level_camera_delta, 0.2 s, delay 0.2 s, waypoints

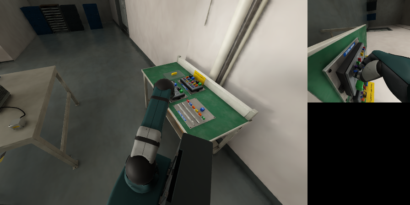R 198 752 839, 61 72 32, -40 -6 92, 0, tips 15 43 124, 17 57 126, 7 45 63. Base. Head -68 46. Camera 1618, 0 72 69, 100 0 0

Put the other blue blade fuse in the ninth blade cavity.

R502508497499500501500t505520491i504473487m500500500 B500500499 E501500
